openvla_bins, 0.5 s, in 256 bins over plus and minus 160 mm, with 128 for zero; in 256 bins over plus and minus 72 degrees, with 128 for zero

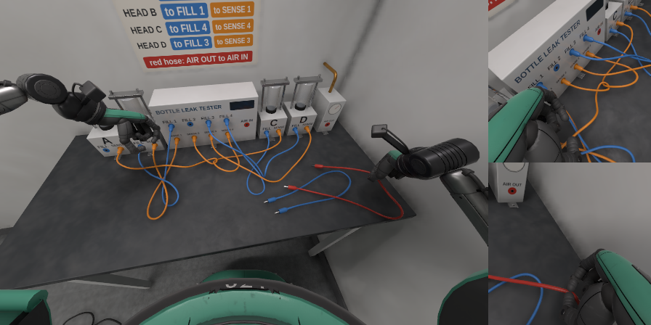R 385 39 509, -14 56 81, 72 -51 47, 0, tips 18 37 106, 19 52 108, 7 45 63, -10 43 56, -22 41 51. L -269 -41 480, 24 80 56, -34 61 -72, 14, tips 17 -27 106, 17 -67 107, 7 -44 74, -10 -40 66, -21 -39 60. Base. Head 0 47. Camera 1351, 0 -63 -78

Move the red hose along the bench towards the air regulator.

135 161 161 132 134 131 0 128 128 128 128 128 128 128 128 128 128 128 128 128 128 128 128 128 128 128 128 128 37 128 128 128 128 128 128 128 128 128 128 128 128 128 128 128 128 128 128 128 128
